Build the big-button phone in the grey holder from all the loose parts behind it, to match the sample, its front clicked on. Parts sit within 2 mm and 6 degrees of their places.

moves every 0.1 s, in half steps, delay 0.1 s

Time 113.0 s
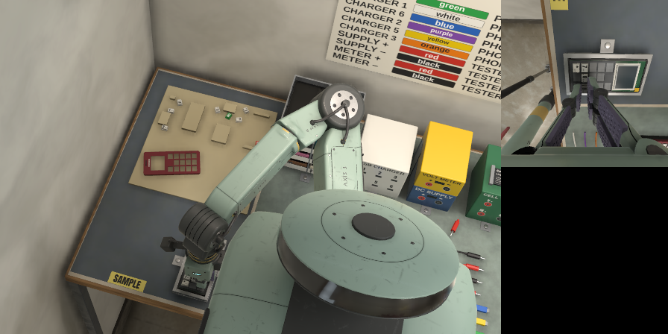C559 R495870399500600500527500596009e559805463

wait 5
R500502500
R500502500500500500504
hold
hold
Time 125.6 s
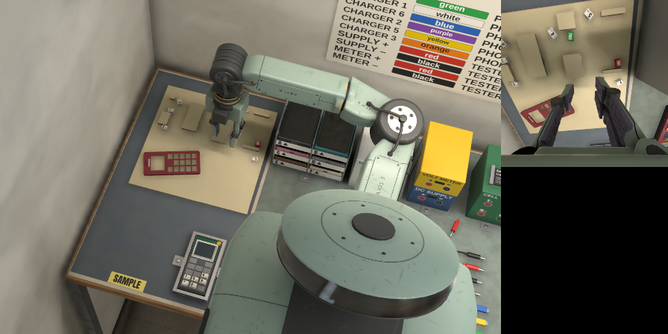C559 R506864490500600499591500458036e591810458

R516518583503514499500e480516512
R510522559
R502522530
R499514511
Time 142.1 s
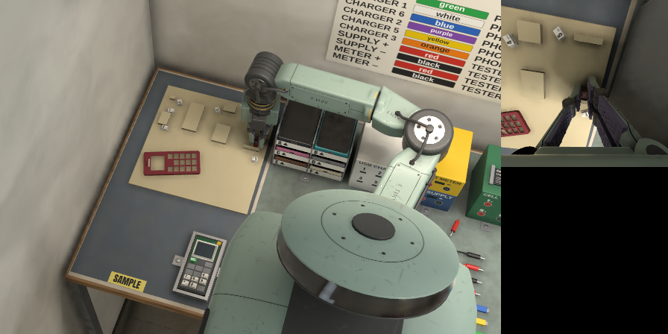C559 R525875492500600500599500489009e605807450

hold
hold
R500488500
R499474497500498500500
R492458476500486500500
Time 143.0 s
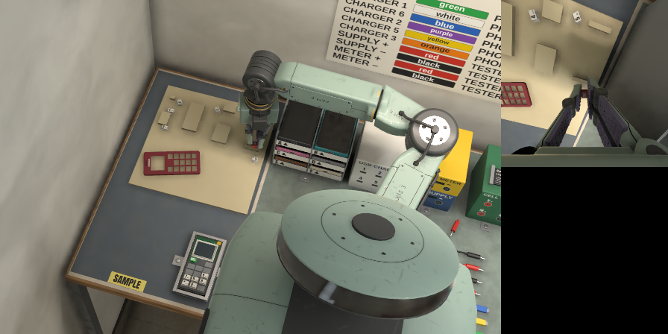C559 R523865484500600501599500512009e606803448

R484494453500410500500e503526508
R487498455500412500500
R486500454498410499500
R486500454498410499500
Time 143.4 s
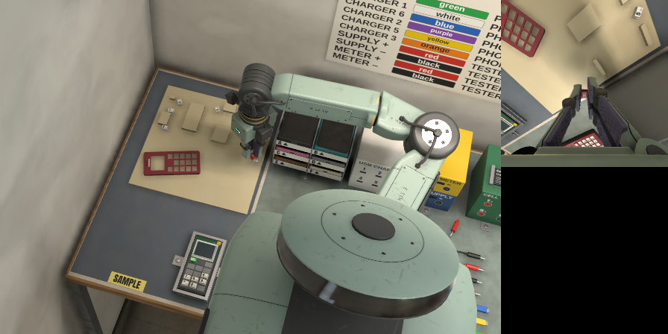C559 R520863474500600501573500569009e607808449

R486500454500412500500
R486500454500410500500
R484500453498410499500
R483500455498412499500
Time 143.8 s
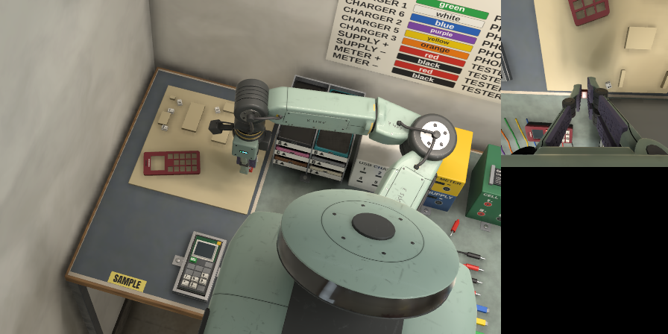C559 R517863464500600501515499599009e606812451

R486500454498410499500
R487500455500412500500
R486500454500410500500e490498506
R486500454498410499500e487494507
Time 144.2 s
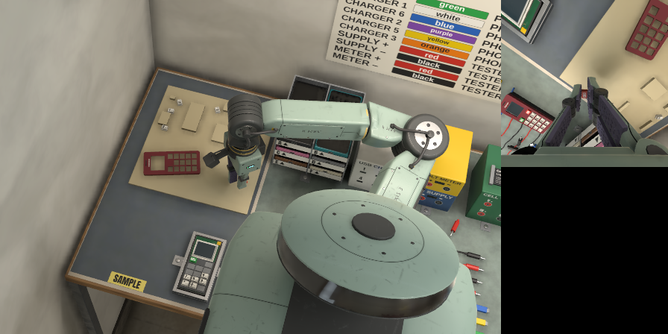C559 R514863455500600501453500588009e603816454

R486500454498410499500e485508512
R485500451497410501500e480522517
R486500454500412500500e482492509
R486500454500412500500e480486508
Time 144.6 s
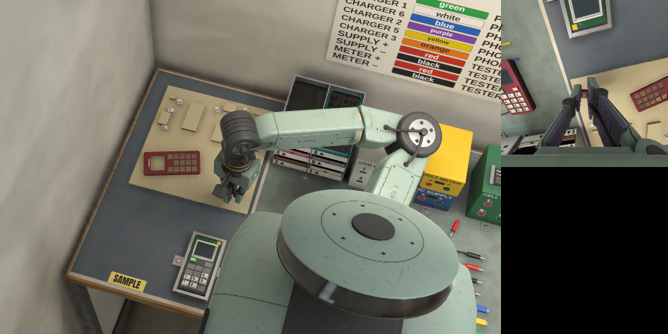C559 R511863445500600500409500541009e600817456

R486500454500410500500e475506514
R486502457498412499500e470518518
R486502457498412499500e474494511
R486500454500410500500e472488510
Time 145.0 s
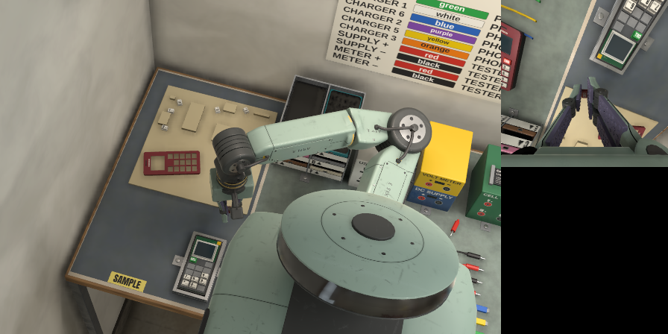C559 R508863435500600500402500478009e594817458

R486500454500412500500e465504515
R486500454498412499500e459522522
R484502449498414499500e455506517
R478508434500428500500e448476513
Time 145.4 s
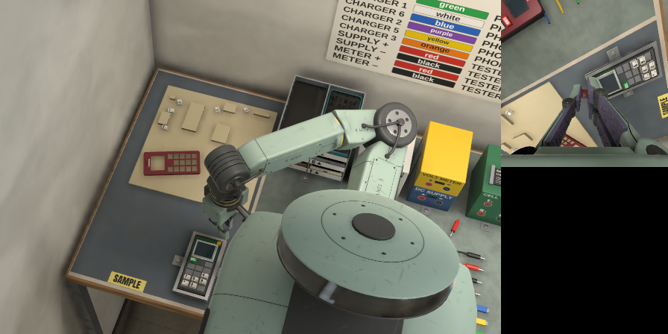C559 R505863425500600500437500422009e587817461

R476514420500444500500e432472514
R480524435500470500500
R487532460
R494526481497500501500
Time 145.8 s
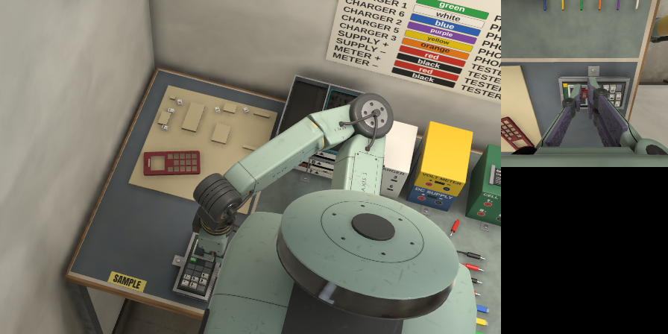C559 R501866411500600501473501404009e574813464

R499512493
R500504500
hold
hold
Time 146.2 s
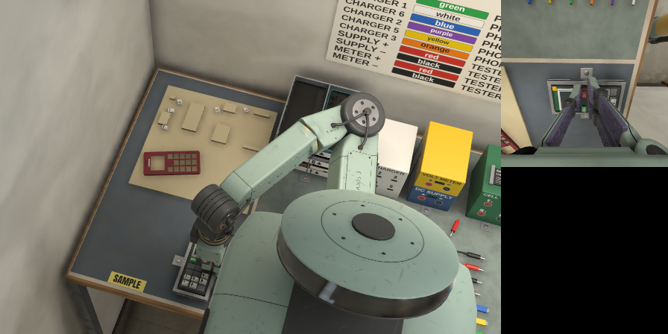C559 R501870409500600500473500404009e572815465

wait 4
R498500499
R497500501501500498500
R497500501
hold
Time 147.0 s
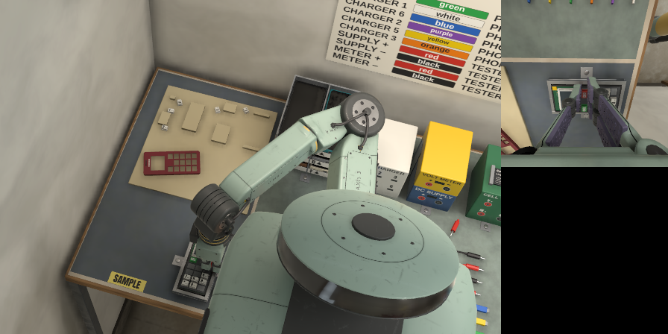C559 R500870409501600500473500404009e571814465

hold
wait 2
R500504500
R500506500
R500506500
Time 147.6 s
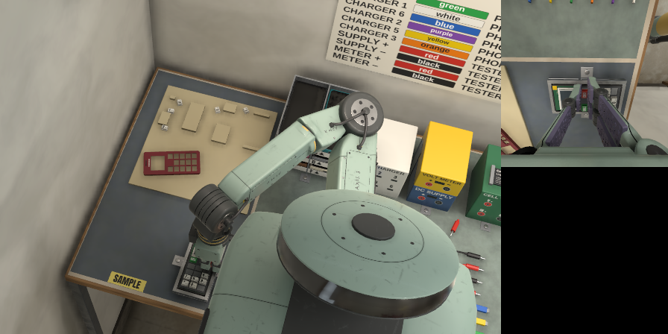C559 R500870409501600500473500404009e571814465

R500504500
hold
R500500500500500500504
hold
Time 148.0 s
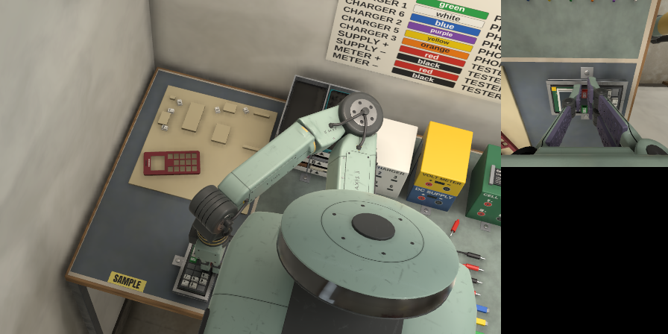C559 R500871409501600500473500404009e571815465

hold
hold
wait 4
R500490500
R501478507500500500520
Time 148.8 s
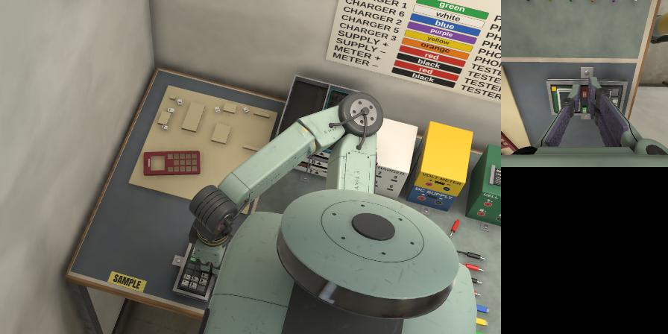C559 R500871409501600500473500404013e571815465

R501468532500504500500
R500466561500514500500
R501476584500538500500
R501486598500562500500
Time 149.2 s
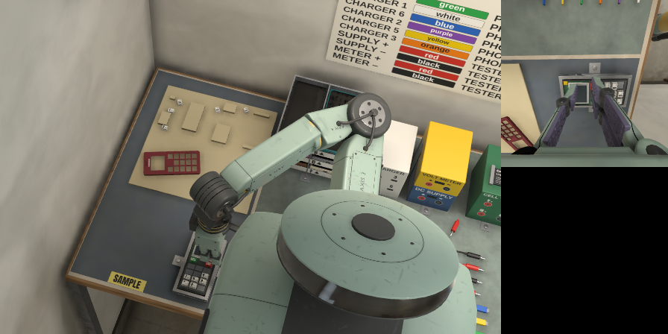C559 R500865416501600500469500405028e576814464

R500494599502578501500
R501498598503586499500
R500500595503586499500
R500500595502586501500
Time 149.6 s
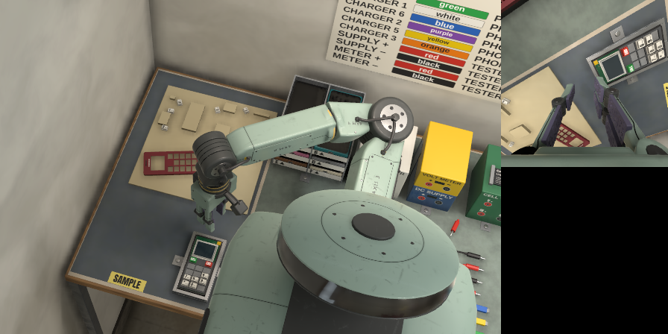C559 R500863436501600500425500434033e586812460

R501500598502588501500
R502500596502586501500
R500500595502584501500
R501500593502584501500
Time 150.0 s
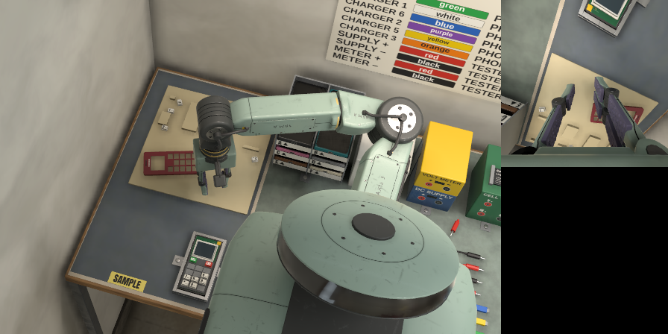C559 R500863456501600499400501491033e590808458

R500500595503586499500
R500500595503586499500
R500500595502586501500
R499500597502588501500
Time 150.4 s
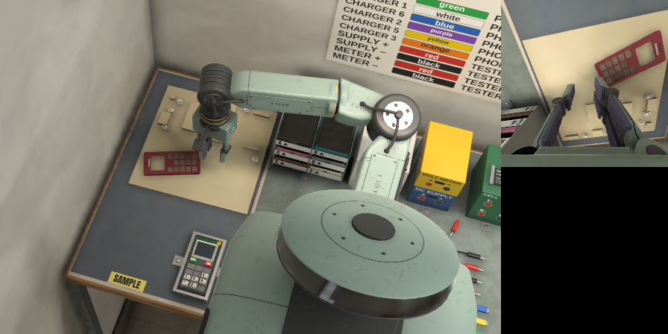C559 R500863476501600499413501550033e588805458

R499502597502584501500
R499502601502582501500
R500506604502564501500
R500512599503540499500
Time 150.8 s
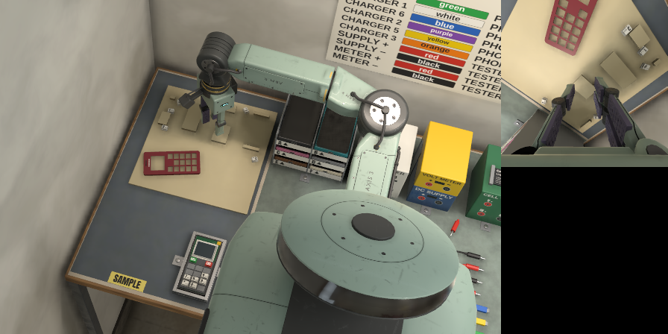C559 R499863497500600499459501591033e582804459

R498520578503518499500
R499524554
R497520528
R499514511
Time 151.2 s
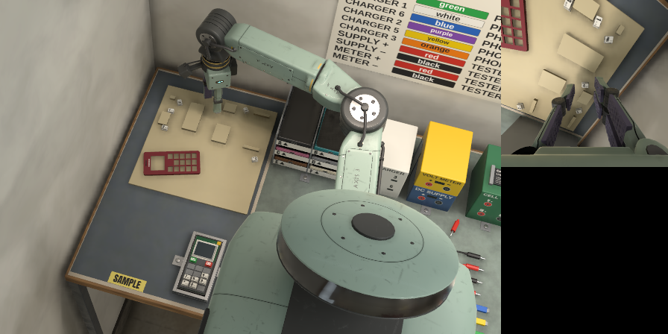C559 R499867514500600499477501597033e574808463

hold
hold
hold
hold
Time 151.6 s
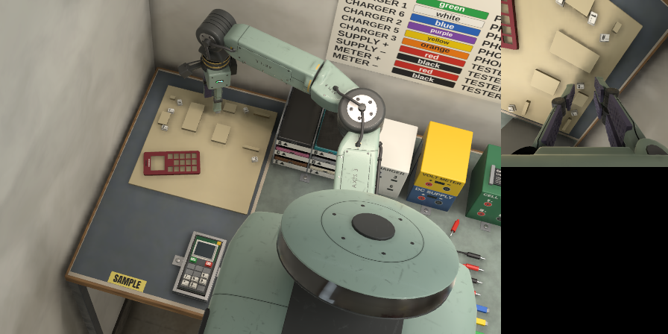C559 R499869515500600500477500597033e573809463

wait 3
R500514500500502500500
R500528500500504500500
R500532500
R500522500
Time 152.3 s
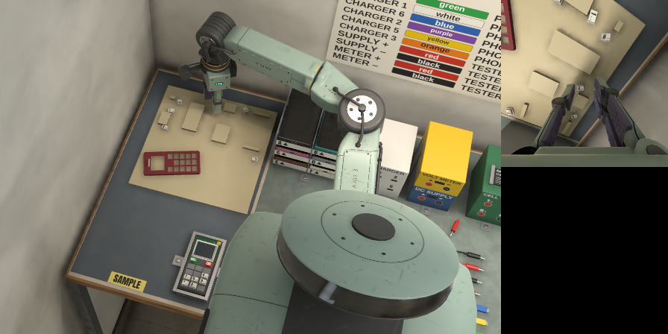C559 R499871515500600500478500598033e573810463

R501514503
R501506507
R497500510
R497500510
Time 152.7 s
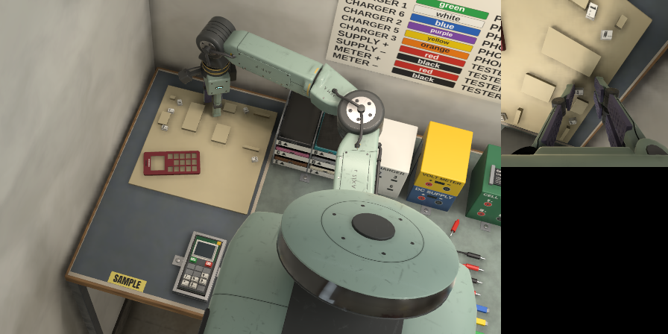C559 R499875516500600500478500598033e573812464

hold
hold
R500498500500500500477
hold
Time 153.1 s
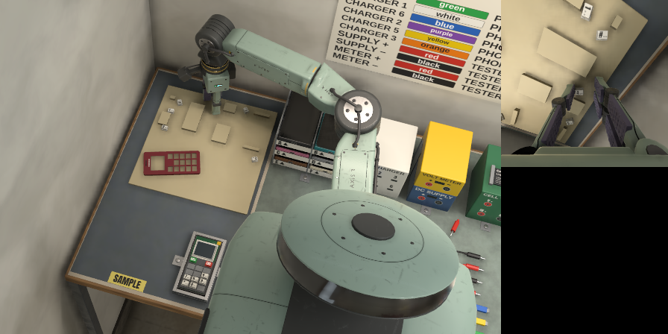C559 R499875517500600500478500598033e572812464

hold
hold
hold
hold
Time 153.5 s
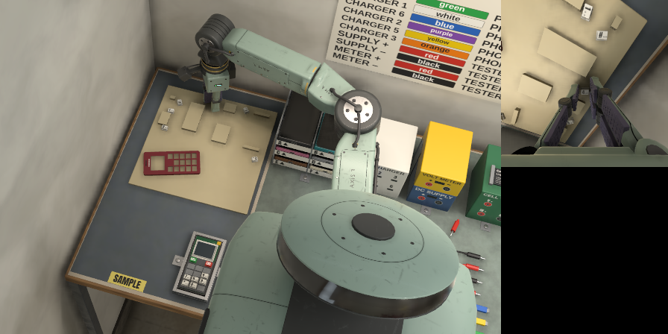C559 R499874517500600500478500598014e572812464

hold
hold
R500490500500500500497
R500476496500500500497
R499458477500502500497
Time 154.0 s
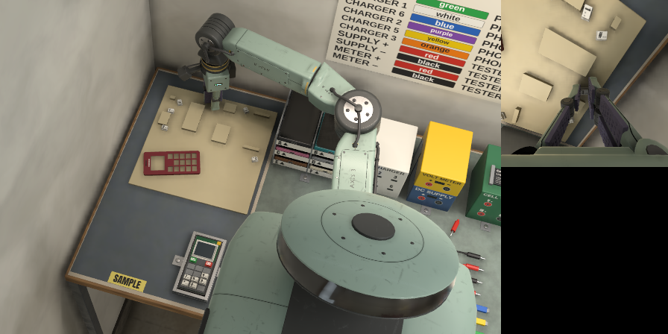C559 R499873517500600500478500598013e572812464

R495450453500508500497
R490458425500528500497
R489474404500548500497
R487488392498562499497e533478484
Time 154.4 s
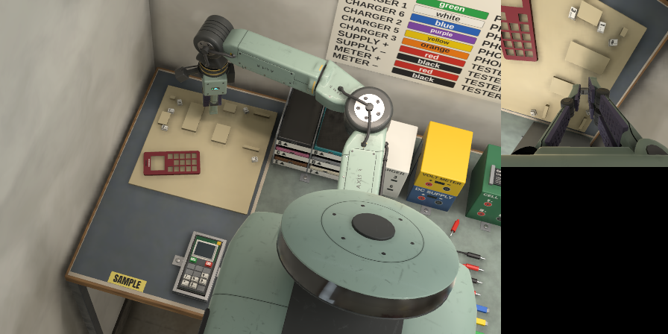C559 R498864505500600501492499600013e576805461

R488496390497570501497e531502492
R487500392497572501497e527510496
R486500393497572501497e517496493
R486500389498574499506e510502498
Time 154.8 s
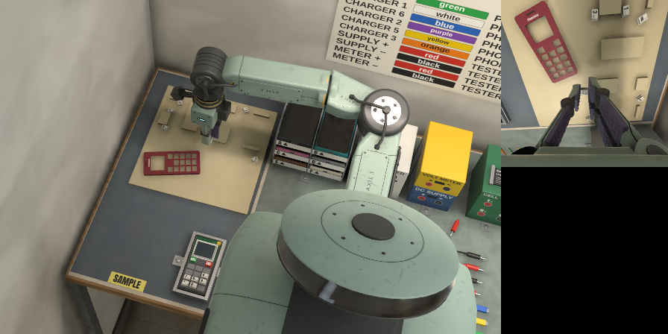C559 R495863482500600500540500592013e583803459

R488500392498574499500e504504500
R487502392497574501500e500512504
R486500393497572501500e493498501
R487500392498572499500e484498505
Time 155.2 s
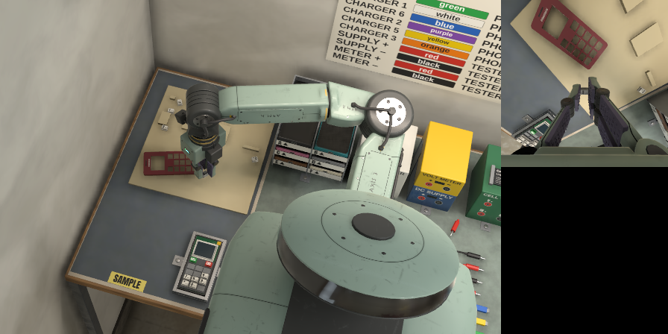C559 R493863459500600500581500558013e584803458

R486500393498572499500e477496506
R486500389499574502500e468504510
R487500392498572499500e463496510
R488502392498566499500e452498511
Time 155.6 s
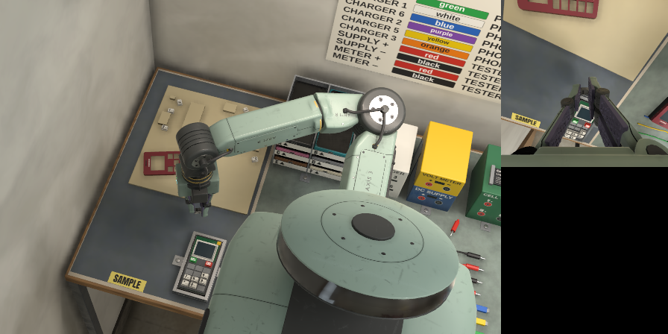C559 R491863433500600501600500503013e577802460

R487504392498560499500e444496512
R486510393499540502500e435492507
R486516405497518501500
R490524432
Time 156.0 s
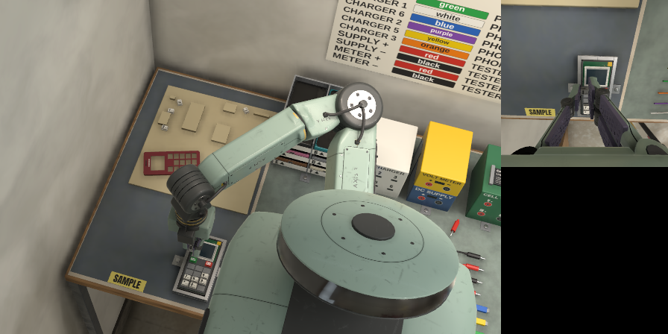C559 R489865414500600501597500474013e567800461

R494530461
R497524485
R500512496
R500506500
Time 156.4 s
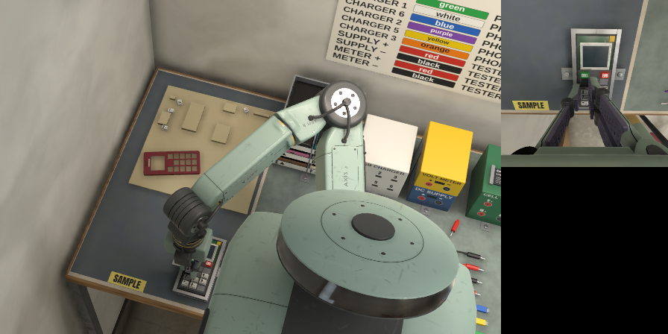C559 R488870406500600500596500473013e560799461

hold
hold
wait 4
R501500498502500501500
R501500498504500502500
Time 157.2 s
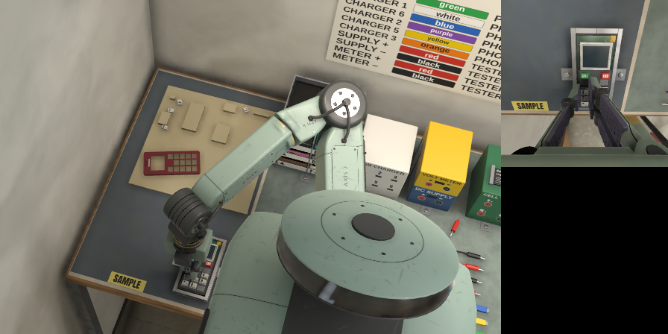C559 R488870407500600500596500473013e560799461

hold
hold
hold
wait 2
R500500500499500502510
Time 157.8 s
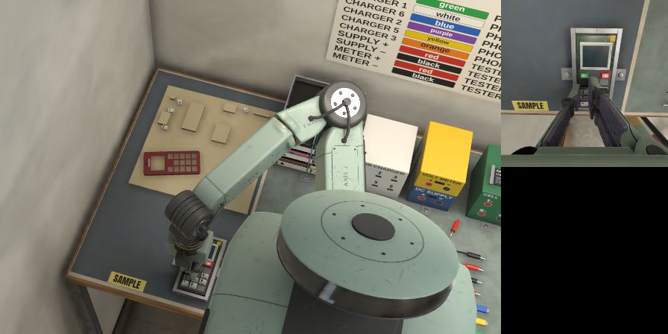C559 R488870406499600501596501473013e560799461

R500500500499500502504
R500500500500500500500
hold
hold
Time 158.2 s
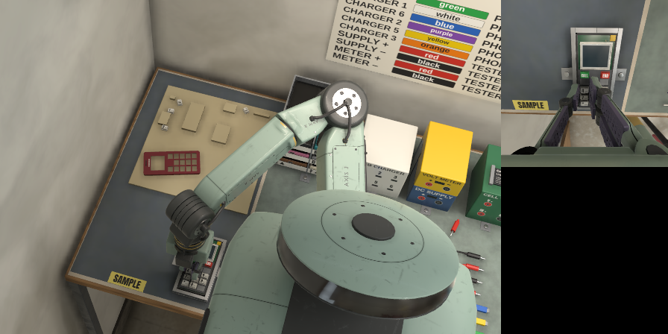C559 R488870406498600501596502473017e560799461

hold
R501488503
R500476509500500500510
R496470538
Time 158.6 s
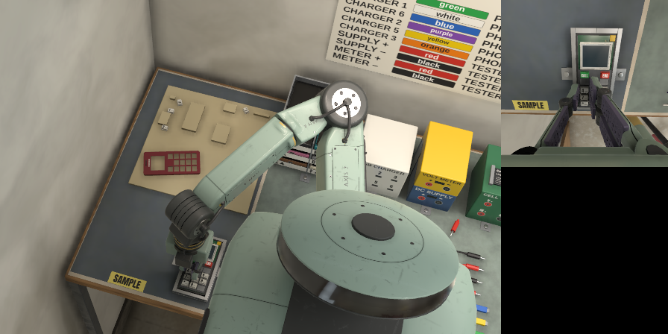C559 R488869406499600501596501473017e560799461

R494472571500498500500e541516503
R491480599498492499500e544528507
R490490610500486500500e540528505
R490498614501484498500e530532507
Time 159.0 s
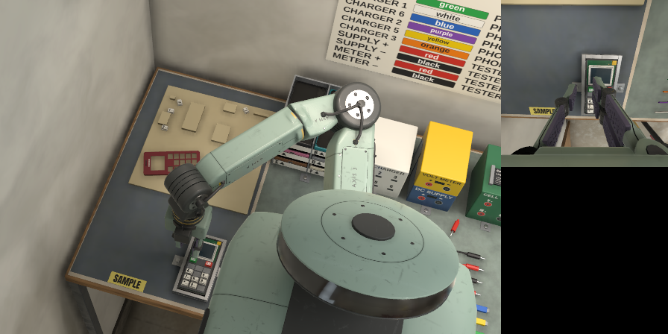C559 R487864419499600500597501476027e568801461

R490500614503484499500
R489500616503482499500
R490500619503482499500
R488502618502482501500
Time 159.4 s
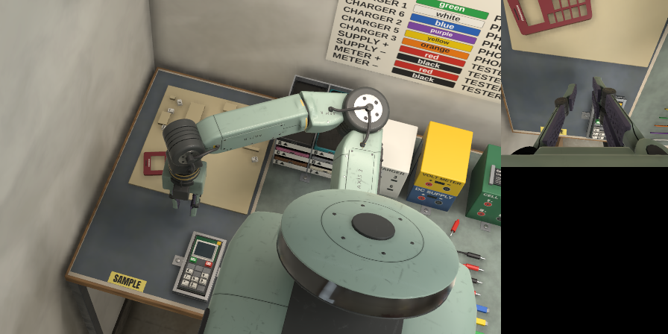C559 R484863443499600500599501487027e573807462

R489502616500482500500
R488500613503482499500
R489500616503482499500
R488500613502482501500
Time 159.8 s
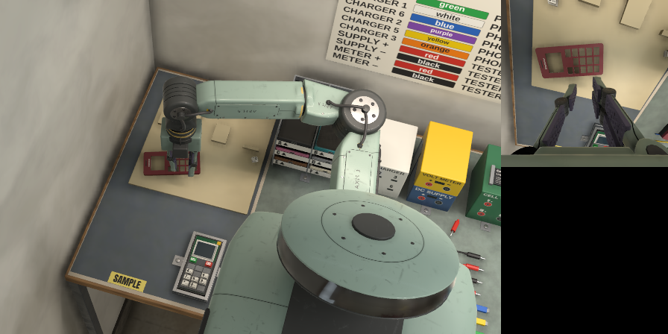C559 R481863468500600499600500500027e572811464

R488500618502482501500e466520509
R489502616503484499500
R489504616503484499500
R488504613503488499500
